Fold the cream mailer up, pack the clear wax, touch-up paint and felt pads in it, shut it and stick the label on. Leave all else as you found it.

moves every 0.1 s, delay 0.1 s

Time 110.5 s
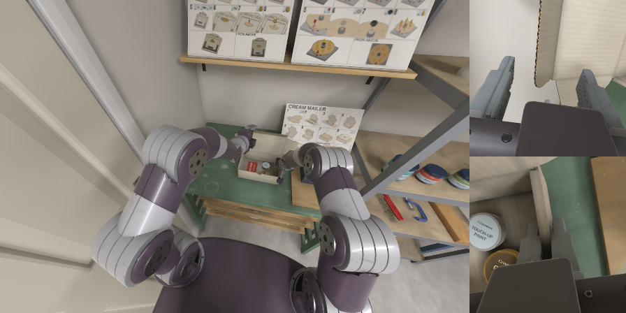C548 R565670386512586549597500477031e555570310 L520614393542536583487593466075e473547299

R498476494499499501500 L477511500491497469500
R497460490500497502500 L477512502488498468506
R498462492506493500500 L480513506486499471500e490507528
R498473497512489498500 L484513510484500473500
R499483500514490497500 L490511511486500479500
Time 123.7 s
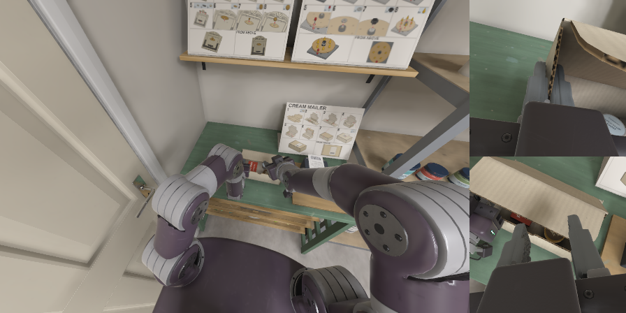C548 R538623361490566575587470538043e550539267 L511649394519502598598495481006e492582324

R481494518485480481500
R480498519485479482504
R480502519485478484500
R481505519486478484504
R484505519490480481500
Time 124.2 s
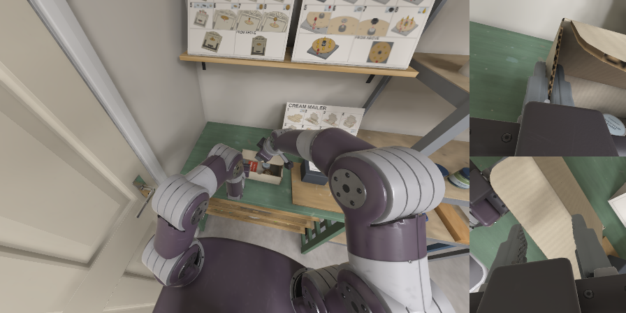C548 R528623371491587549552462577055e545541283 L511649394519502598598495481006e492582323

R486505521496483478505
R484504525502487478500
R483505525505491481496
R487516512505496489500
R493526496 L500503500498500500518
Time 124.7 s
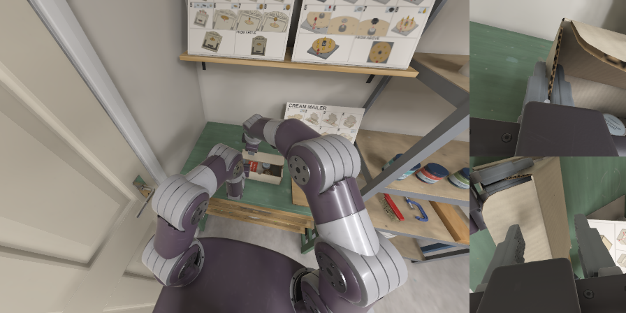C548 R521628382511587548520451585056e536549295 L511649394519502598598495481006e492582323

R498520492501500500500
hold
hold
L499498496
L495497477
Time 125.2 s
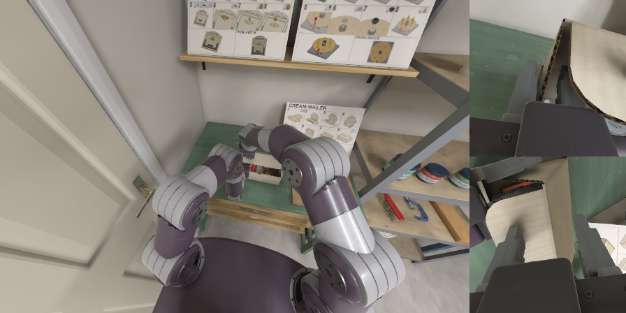C548 R520632381512587549519450584056e535550295 L511650393519503598598495481024e492582323

L491497457499501500500
L484499455498502500500
L478500468496505500485
L478503492492514501500
L482504512489522503491
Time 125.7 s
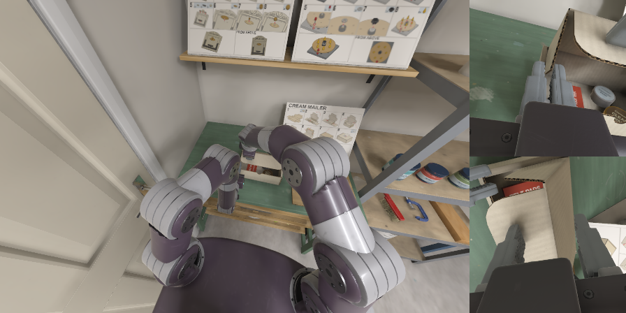C548 R520633381511587549520450584056e534550296 L502650378529510595596493472009e485576321

L494504520490528506500
L506503519492530509500
L511503519493527510500
L511503518495522510500
L511505509497513506500
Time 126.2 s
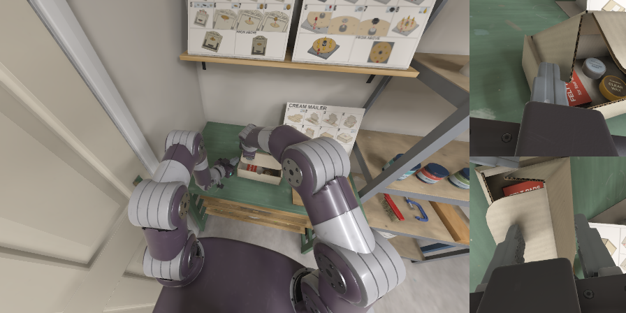C548 R520633380512587548520450584056e535550295 L505652389565528570573499432000e465570328

L511508500498505503500
L508510497
L504510498
L502507498
hold
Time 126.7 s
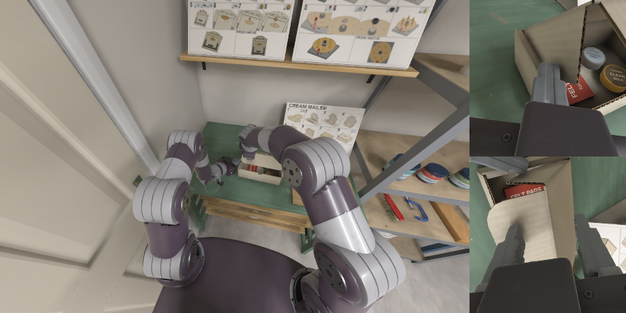C548 R520633380512587548520450584056e535550295 L507656389568530567571500429000e466572330

L501503498
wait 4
R501500500
hold
hold
hold
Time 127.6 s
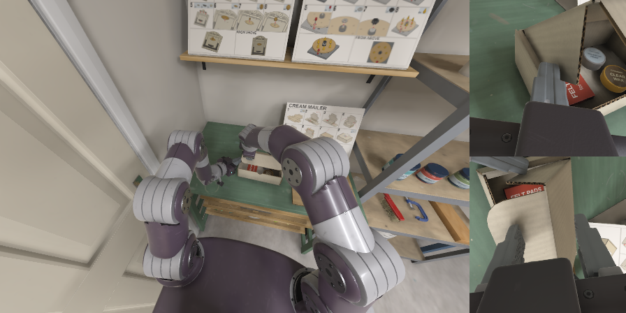C548 R520633381512587548520450585056e535550296 L507656390568530567571500429000e466573330

R501517498501502500496 L501505499499502501500
R500533498501503500500 L501507500499503501500
R501532503500502500500 L501507500499503501500
R503522510500501500495 L501506500
R504516513
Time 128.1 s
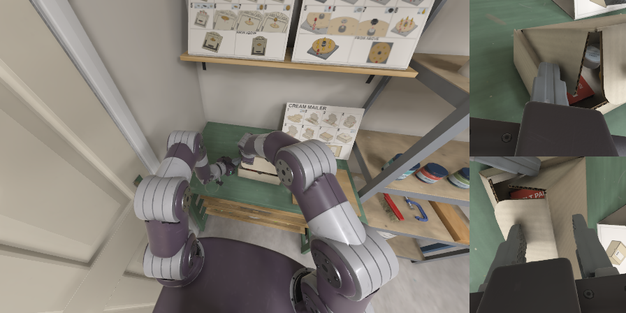C548 R521644382513587548523450584047e533556301 L507656390570529565568500427000e465574332

R503514513
R502514508
R501516502
R500518498
R500519495500500500520
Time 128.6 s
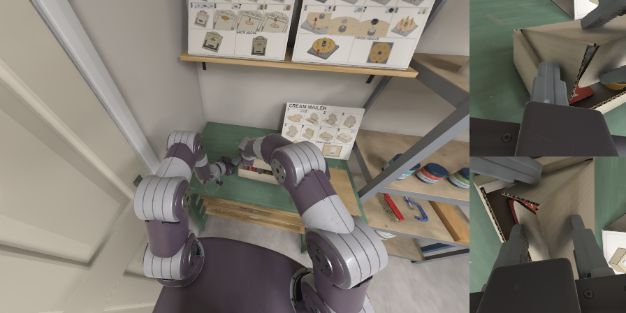C548 R521651384513586549523450583048e532561304 L507656390570529565568500427000e465574332

R499519490494500502500
R497514485489500503527
R496515481487500504500
R495516480487500504500
R497519485489500503500
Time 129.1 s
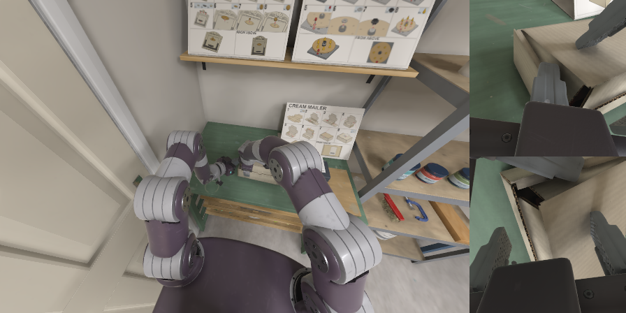C548 R519659376509593534525464590088e532562306 L507656390570529565568500427000e465574332

R499517491491500502500
R500511496
hold
hold
hold
L502506499
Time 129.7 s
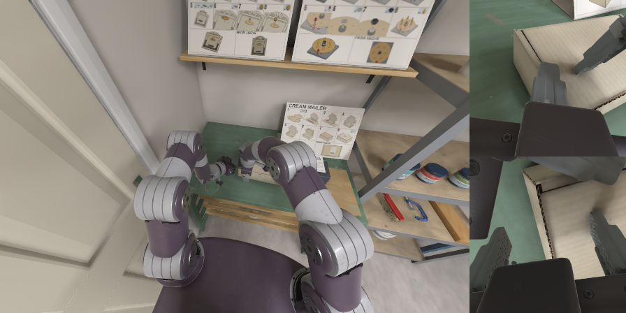C548 R518664375508596528525471592088e532564308 L507656390570529565568500427000e465574332

R501502497 L502506498 B501501500
R502502496 L503506496 B503502500
R502503494 L503506495 B504502500
R503503493 L503506494 B505503500
R504502492 L504506492 B507504500
R504502490 L504506490 B508505500
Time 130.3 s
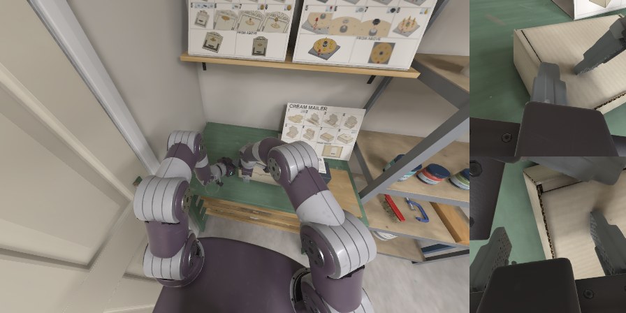C548 R519664372508596528525471592088e532563308 L508656388570529565568501427000e466574332

R504502489 L505506490 B509505500
R505502488 L505506488 B510506500
R505502487 L506506487 B511507500
R506502486 L506506486 B511507500
R505502486 L506506486 B512507500
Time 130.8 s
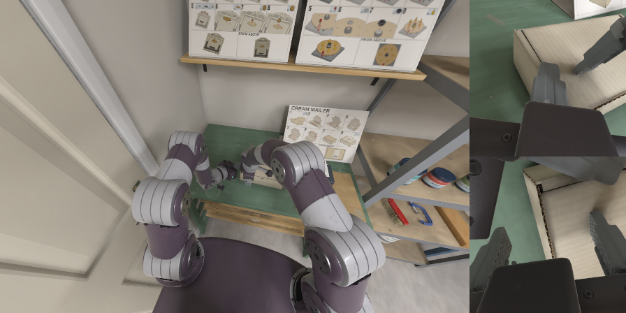C548 R521664367508596528525471592088e533560304 L510656382570529565568500427000e468573330

R506502485 L506506485 B513508500
R506502484 L507506484 B514508500
R506502483 L507506484 B514509500
R507502483 L507506483 B514509500
R507502483 L507506483 B514509500
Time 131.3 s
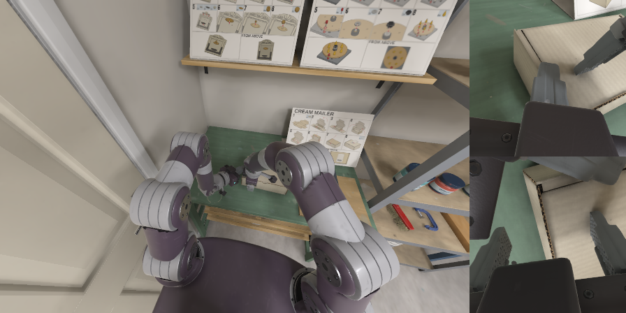C548 R523664359508596528525471592088e534556300 L513656374570529565568500427000e470572327

R506502483 L507506483 B515509500
R506502483 L507506483 B515509500
R506502484 L506506484 B514508500
R506502485 L506506485 B513508500
R506502485 L506505485 B513508500
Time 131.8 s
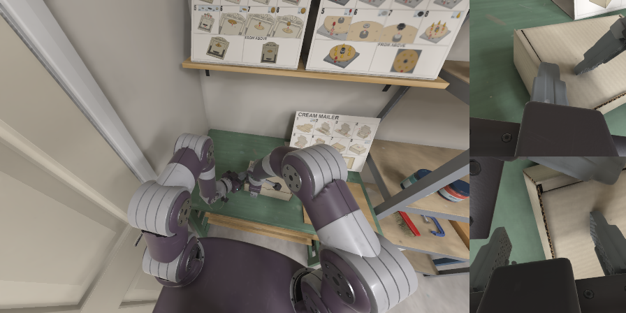C548 R526664350508596528525471592087e536554295 L516656366570529565568500427000e474571325

R506502485 L506505485 B513508500
R506502486 L506505486 B512507500
R505502487 L506505488 B511507500
R505502488 L505505489 B510506500
R504502490 L505505490 B509506500
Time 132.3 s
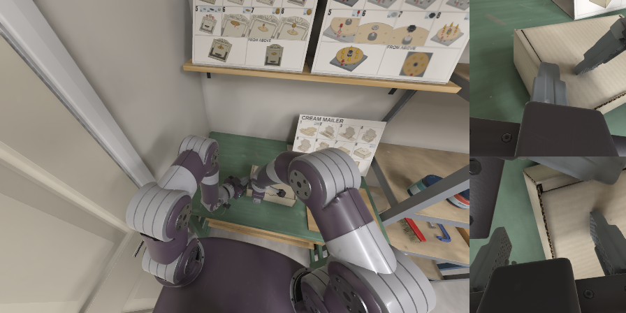C548 R529664343508596528525471592087e538552290 L518656359570529565568500427000e478571322

R504502491 L504505491 B508505500
R503502492 L504505492 B507504500
R503502493 L503505494 B506503500
R503502495 L503505495 B505503500
R502502497 L503505497 B504502500
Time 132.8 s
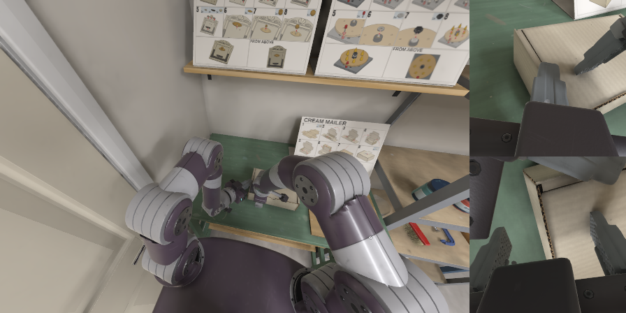C548 R530664339508596528525471592087e539551287 L519656355570529565568500427000e480571320

R502502498 L502505499
hold
hold
R504479503503505503500 L501502501500500500500
R506459506506510506500 L501503501
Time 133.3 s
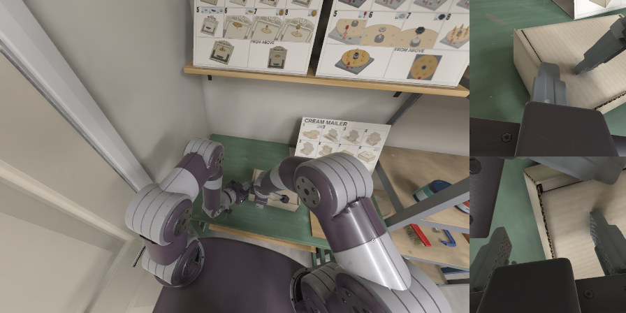C548 R531663338508596528526471592087e540549285 L520656354570529565568500427000e480571320

R508461507504519510500
R509476506500527513500
R510484508499531515500
R511486509499531516497
R513488510502530516500
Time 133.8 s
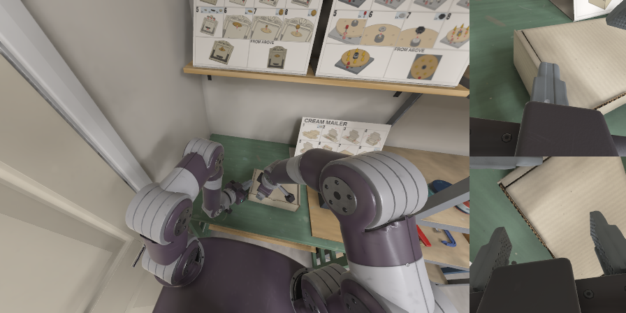C548 R535648341500595531568478570087e546541279 L519656354570528565568500427000e480572320

R514490511505530515497
R514491513510529514500
R515491514513528513496
R516492513514528513500
R517492513514527514497
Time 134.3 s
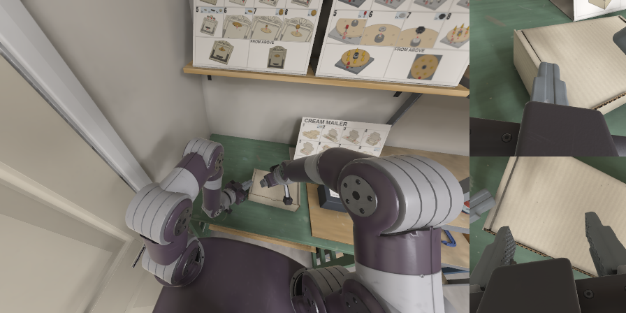C548 R542643348494588547597494522078e550540275 L519656354570528565568500427000e480572320

R515493512513523513500
R512494510511518512500
R511495508510516511496
R514494510511519513500
R518492513513523514495e502501507 Le501501499
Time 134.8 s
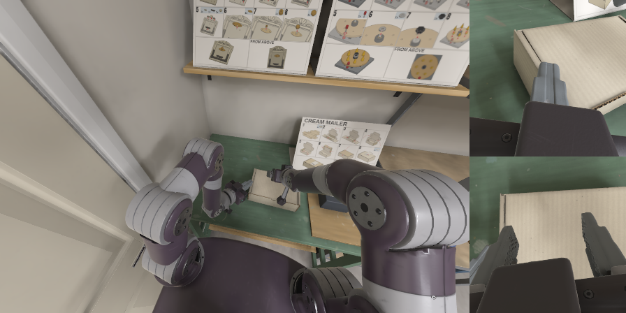C548 R549639354498575566597517484071e552542273 L519656354570528565568500427000e480572320

R522492514512527512500
R527492514510531508496
R529494513508533505500
R530495512507535503496
R529496511508534502500
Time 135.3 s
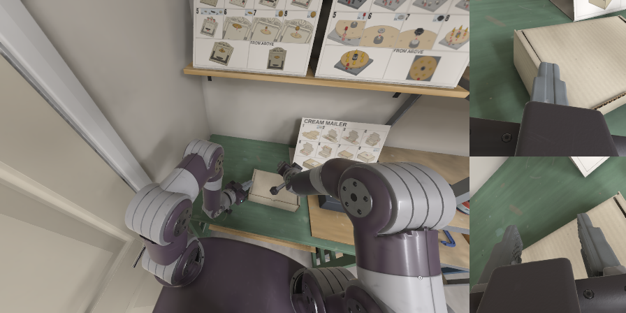C548 R562637361524563574572540443058e550544281 L519657354570528565568500427000e480573319

R528497509509534502496
R527497507510533501500
R527498506511533499496
R525499505511533498500
R524500504511533499496
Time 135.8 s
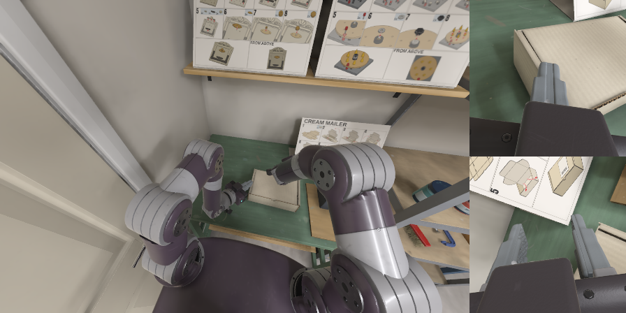C548 R577635365564552556527554420050e545550295 L519657354570528565568500427000e480573319

R522500503513532500500
R521501502516530499497
R521501502519528497500
R521502502521527496497
R520503502523526495500
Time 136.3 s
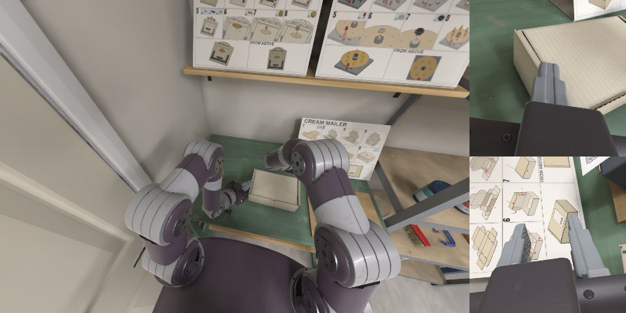C548 R589635367589539525485575436040e544563309 L519657354570528565568500427000e480573319

R519504502523525494500
R519505501524524493500
R518506500524523493500
R517507499524522492500
R516508498524522491500
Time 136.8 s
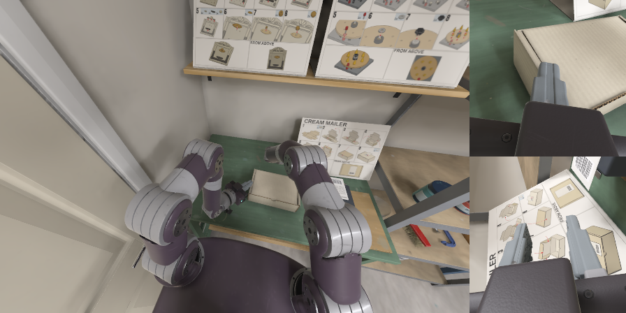C548 R599638367597524495475596484040e547581320 L519657354570528565568500427000e480573319

R514509497525522491500
R513510497525521491500
R511511497526520491500
R510511496526520491500e511535511
R509511496526519491500e512532510
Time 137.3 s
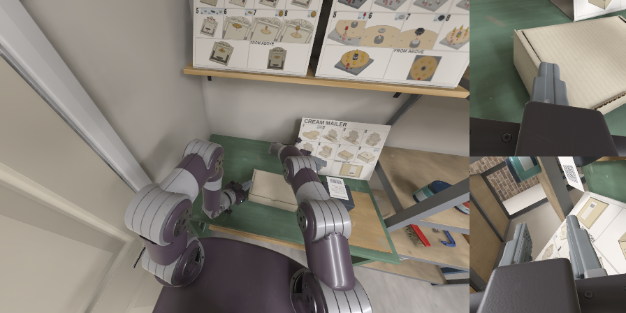C548 R606643366592519465495593537040e553601327 L519657354570528565568500427000e480572319

R509512496526518492500 Le502501502
R505508497518511494500
R502502499508504497500
hold
hold
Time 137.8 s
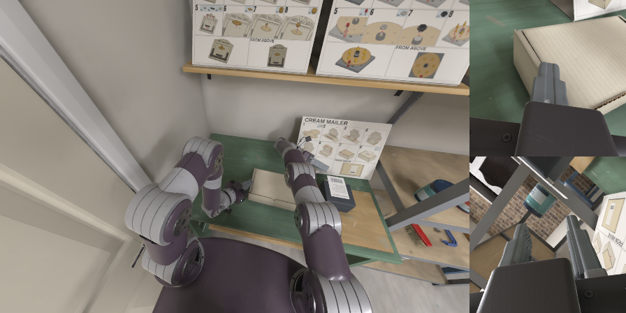C548 R609646365585523452515576563040e556608329 L519655354570528565568500427000e480571319

hold
hold
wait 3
R511511496500499500500
R525520492
R536518488500499500500
